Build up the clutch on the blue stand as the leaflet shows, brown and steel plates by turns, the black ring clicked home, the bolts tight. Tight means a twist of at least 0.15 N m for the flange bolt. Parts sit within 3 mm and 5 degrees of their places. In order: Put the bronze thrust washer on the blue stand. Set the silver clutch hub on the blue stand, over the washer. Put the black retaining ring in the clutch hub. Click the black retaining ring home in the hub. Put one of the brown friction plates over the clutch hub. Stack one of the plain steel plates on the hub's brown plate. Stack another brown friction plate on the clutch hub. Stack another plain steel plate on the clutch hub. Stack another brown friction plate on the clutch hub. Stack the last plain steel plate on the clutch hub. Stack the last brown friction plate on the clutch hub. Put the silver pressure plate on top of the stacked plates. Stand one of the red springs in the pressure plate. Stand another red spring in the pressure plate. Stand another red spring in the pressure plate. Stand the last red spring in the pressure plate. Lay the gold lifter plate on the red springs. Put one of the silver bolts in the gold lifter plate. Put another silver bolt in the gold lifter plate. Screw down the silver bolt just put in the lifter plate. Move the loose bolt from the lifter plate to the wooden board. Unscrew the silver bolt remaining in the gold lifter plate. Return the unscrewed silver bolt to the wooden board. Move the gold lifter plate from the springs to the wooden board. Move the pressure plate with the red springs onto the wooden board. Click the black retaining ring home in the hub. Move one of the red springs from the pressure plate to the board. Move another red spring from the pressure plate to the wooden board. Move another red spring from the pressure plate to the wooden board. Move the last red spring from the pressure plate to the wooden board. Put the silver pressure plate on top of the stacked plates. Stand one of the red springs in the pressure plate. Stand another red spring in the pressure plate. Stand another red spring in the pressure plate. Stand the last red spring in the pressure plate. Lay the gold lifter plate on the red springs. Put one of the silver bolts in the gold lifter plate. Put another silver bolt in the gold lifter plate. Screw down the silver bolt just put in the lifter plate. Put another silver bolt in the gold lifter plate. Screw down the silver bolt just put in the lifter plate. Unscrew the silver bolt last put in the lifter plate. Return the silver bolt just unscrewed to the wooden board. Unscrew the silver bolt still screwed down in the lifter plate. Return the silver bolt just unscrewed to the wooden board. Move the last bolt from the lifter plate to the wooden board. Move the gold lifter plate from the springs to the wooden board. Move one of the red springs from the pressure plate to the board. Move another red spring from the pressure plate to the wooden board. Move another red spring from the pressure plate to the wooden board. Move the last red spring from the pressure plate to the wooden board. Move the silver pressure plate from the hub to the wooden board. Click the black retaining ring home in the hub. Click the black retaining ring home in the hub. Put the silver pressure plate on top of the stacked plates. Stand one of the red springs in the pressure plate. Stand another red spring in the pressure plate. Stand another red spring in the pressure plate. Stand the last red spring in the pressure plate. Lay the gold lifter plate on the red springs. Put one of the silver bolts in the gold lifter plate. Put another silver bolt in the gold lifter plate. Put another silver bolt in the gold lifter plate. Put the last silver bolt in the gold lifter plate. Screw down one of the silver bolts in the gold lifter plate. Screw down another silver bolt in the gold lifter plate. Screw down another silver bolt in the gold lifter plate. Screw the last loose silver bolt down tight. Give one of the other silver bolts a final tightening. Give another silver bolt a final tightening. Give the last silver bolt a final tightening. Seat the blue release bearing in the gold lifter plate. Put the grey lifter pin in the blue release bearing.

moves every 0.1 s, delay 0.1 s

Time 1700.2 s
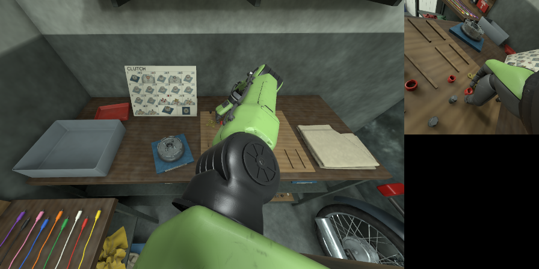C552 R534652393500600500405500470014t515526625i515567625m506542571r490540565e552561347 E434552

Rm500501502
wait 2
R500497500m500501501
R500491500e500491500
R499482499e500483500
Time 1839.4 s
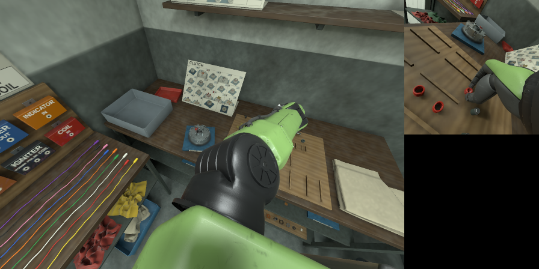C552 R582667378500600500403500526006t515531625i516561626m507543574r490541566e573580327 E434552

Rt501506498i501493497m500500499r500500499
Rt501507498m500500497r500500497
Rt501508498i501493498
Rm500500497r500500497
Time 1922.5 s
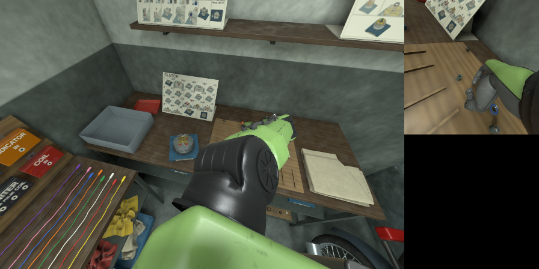C552 R577685392487599493469502595012t517527607i518566608m506543574r490540566e570590324 E434552

R500505500
R499503499501501500500
hold
R500499500
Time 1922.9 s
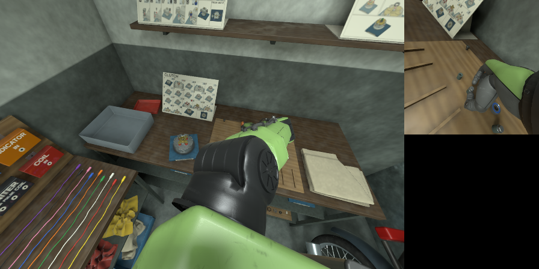C552 R577687392487599495471501596012t517527607i518566608m506543574r490540566e569592323 E434552

Rt500504500i500496500
Rt500505500i500495500
Ri500495500
Ri501495500
Ri501495500
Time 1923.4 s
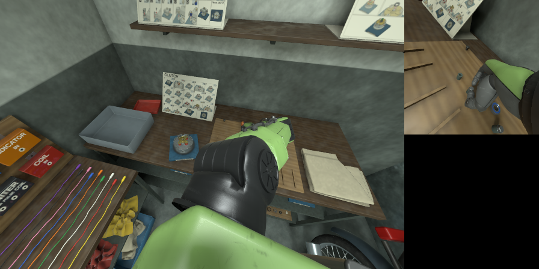C552 R577687393487599495471501596006t517532607i518562608m506543574r490540566e569592323 E434552

Rt500497500i501495500
Ri500495500
Ri500495500
Ri500497500
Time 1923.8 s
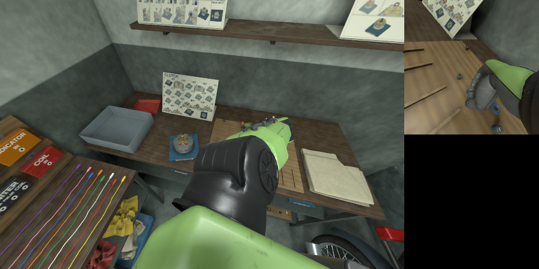C552 R577687393487599495471501596004t517530607i519556608m506543574r490540566e569592323 E434552

Rt501503499i501498498
Rt501506498i501496497m500500497r500500497
hold
Rt500505498i501494497m500500497r500500497
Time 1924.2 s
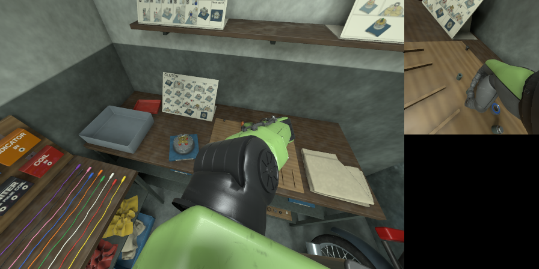C552 R577687393487599495471501596003t518532606i519555608m506543573r490540565e569592323 E434552

Rt500504498m500500497r500500497
Rm500500497
Rm500500497r500500497
hold
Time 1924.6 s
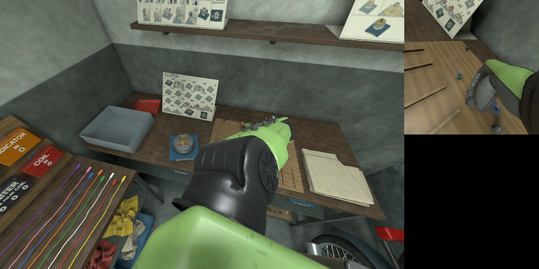C552 R577687393487599495471501596002t518533607i519556609m506543569r490540561e569592324 E434552

Rm500500497r500501497
R500496499e500495500
R500489499e500488500
R500486499m500501498r500501498e500485500
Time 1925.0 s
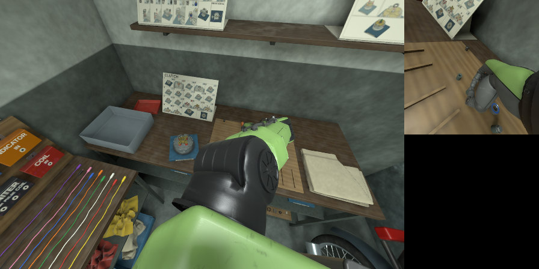C552 R577687392487599495471501596001t518534606i519556609m507543566r490541558e569593323 E434552

R499489499m500501498e500489500
Rm500501498
Rr500501499
R500500501
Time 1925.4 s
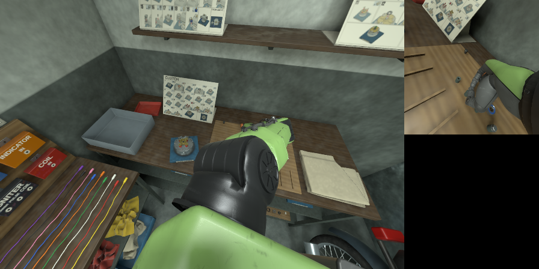C552 R577688392487599496471500596001t518534607i519556609m507545563r490542556e569592324 E434552

hold
hold
hold
hold
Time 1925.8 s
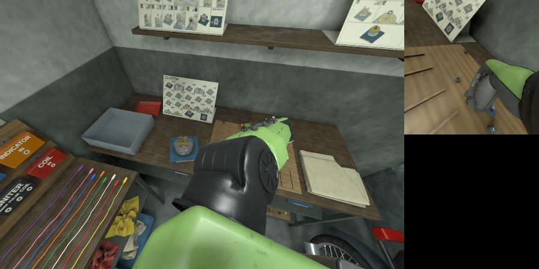C552 R577687392487599496471500596002t518534607i519556609m507545563r490543555e569592323 E434552

hold
R500496500500497500500
R499492500500493499500
R496490500500489499500
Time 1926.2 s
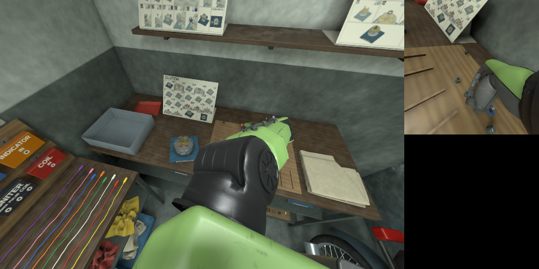C552 R577686393487599495468501595002t518534607i519556609m507545563r490543555e569592323 E434552

R491489499501486499500
R485489499501484500500
R479490498500482500500
R475491497500482500500
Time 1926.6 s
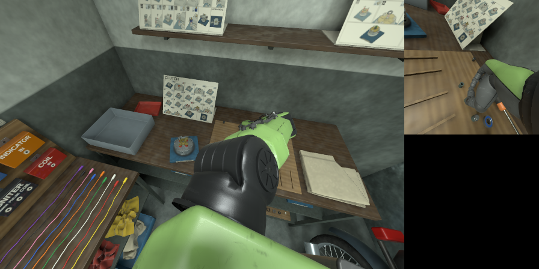C552 R572682392490599494448500585002t518534607i519556609m507545563r490543555e570589326 E434552

R472491497500482500500
R470491496499482500500
R468490496499482500500
R467490496500482500500
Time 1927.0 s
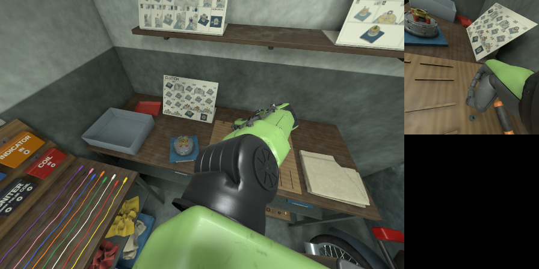C552 R560678391492599491427501568002t518534607i519556609m507545563r490543555e569583329 E434552

R466490495500482501500
R466490494499483501500
R466489493499483500500
R465488493500482500500
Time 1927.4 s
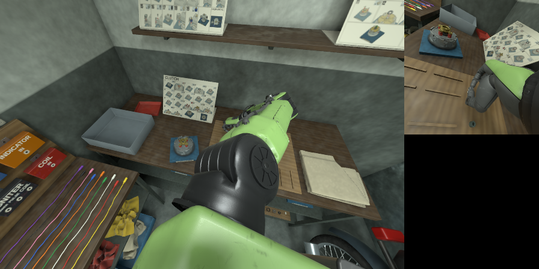C552 R545674389495599489412500547002t518534607i519556609m507545563r490543555e567576334 E434552

R464488492500482501500
R463488491499482501500
R464487491499482500500
R464486491500482500500
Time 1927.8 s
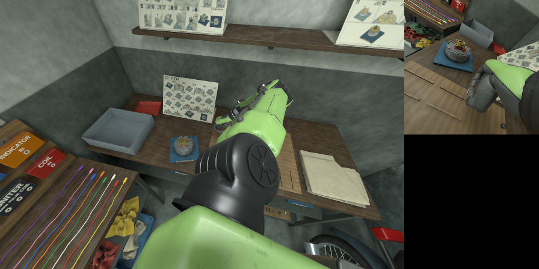C552 R530669385497599488402500521002t518534607i519556609m507545563r490543555e561569341 E434552

R464486490499482501500
R463486489499482501500
R463485488499482501500
R463484488499483500500
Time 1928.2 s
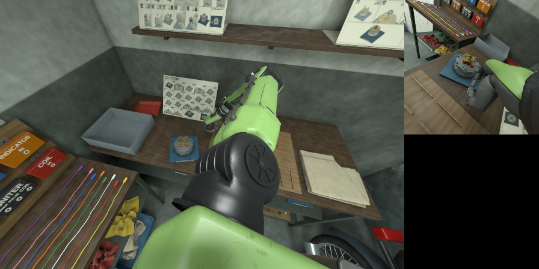C552 R514663381500599487400499494002t518534607i519556609m507545563r490543555e553562347 E434552

R464484487500483500500
R464483486500482501500
R464482486499482501500
R464482485499482500500
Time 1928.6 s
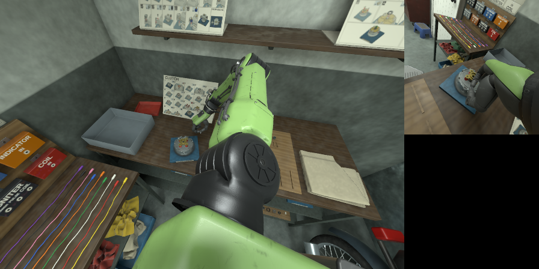C552 R498656375503599487405499468002t518534607i519556609m507545563r490543555e541555352 E434552

R465482485500483500500
R468483486500484501500
R473484487500486501500
R480488490500490500500
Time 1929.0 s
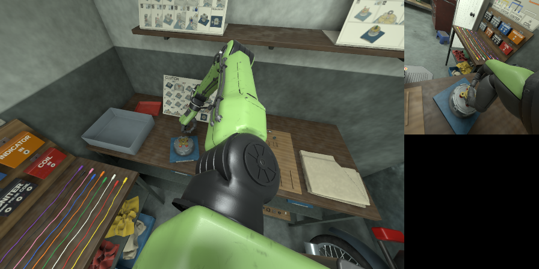C552 R484649369506599488416498445002t518534607i519556609m507545563r490543555e528547355 E434552

R487490492500493500500
R492494495500496500500
R495496497500497500500
hold
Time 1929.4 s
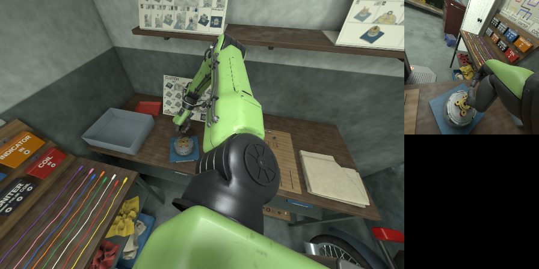C552 R479646367508599489422499437002t518534607i519556609m507545563r490543555e521543355 E434552

hold
hold
R500502500
R500507499e501508500
R500515500e501515500
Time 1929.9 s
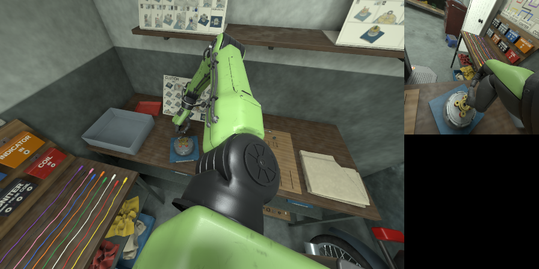C552 R478645366508599489423499436002t518534607i519556609m507545563r490543555e520543355 E434552

R499522500e501521500
R499527500e501523500
R499527500e501523500
R499525501t499502499i501493496e501523500
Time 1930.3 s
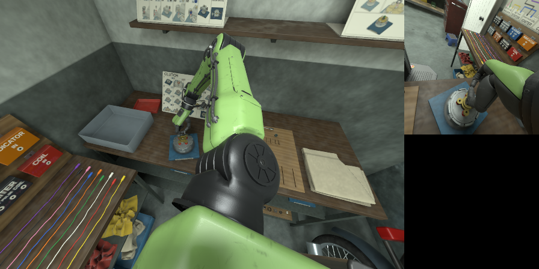C552 R478646366508599489423499437002t518534607i519556609m507545563r490543555e520543355 E434552

R499524501e501522500
R499523501e501522500
R499523501e501522500
R499520501e501522500
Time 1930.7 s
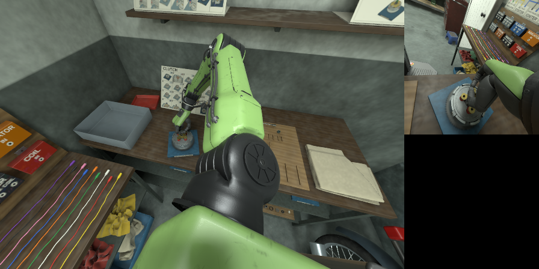C552 R478646366508599490423500437002t518533607i519555609m507545563r490543555e520543355 E434552

R499513500e501517500
Rt500501498i501495496m500500501r500500501
hold
Rm500500502r500499502
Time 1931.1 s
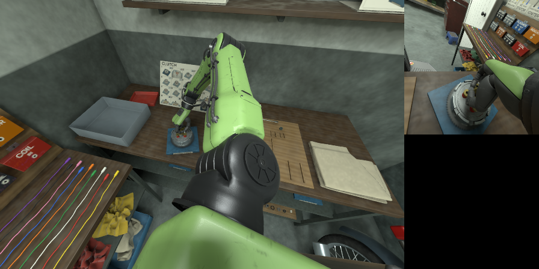C552 R478645366508599488423498436002t517533607i519555609m507545563r490543556e520543355 E434552

hold
hold
hold
hold
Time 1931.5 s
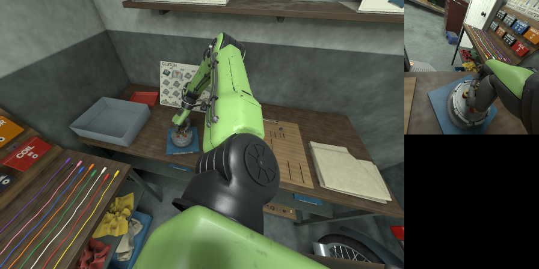C552 R478645366508599489423499436002t518533606i519555608m507544565r490542557e520543355 E434552

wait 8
R500500499
hold
hold
hold
hold
R500500499
hold
R500501499
R500503500e501504500
R500504500e501505500
